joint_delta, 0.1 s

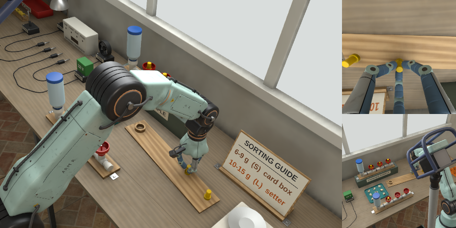R joints -1 28 88 0 53 -60, 529 8 41, 0 0 -100, 49 87 0, 14, tips 0 -14 147, 13 8 148, -14 8 147. Torso joints 161. Base. Camera -85 -510 927, 53 56 -64, 79 -60 12

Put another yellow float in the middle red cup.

R499501499498501502486t500505497i493495495m507496495 B500500500
